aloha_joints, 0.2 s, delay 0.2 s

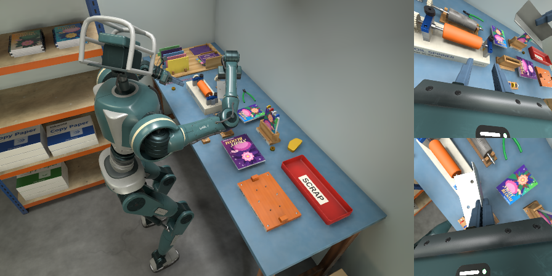R joints 80 1 -53 68 -115 96 -2, 561 63 1063, 20 33 -92, 86 -52 0, 2. L joints -18 40 28 142 -116 66 15, 396 278 999, 77 -41 -49, -27 -91 33, 41. Torso joints 386. Base. Camera -169 -933 1898, 37 60 -71, 86 -52 0
[-0.306, 0.690, 0.482, 2.479, -2.025, 1.150, 0.268, 0.37, 1.397, 0.020, -0.931, 1.184, -2.004, 1.676, -0.033, 0.02, 0.386, 0.000, 0.000, 0.000]

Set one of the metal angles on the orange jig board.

[-0.307, 0.689, 0.482, 2.482, -2.027, 1.150, 0.270, 0.37, 1.397, 0.022, -0.930, 1.186, -2.004, 1.678, -0.033, 0.00, 0.386, 0.055, 0.044, -0.224]
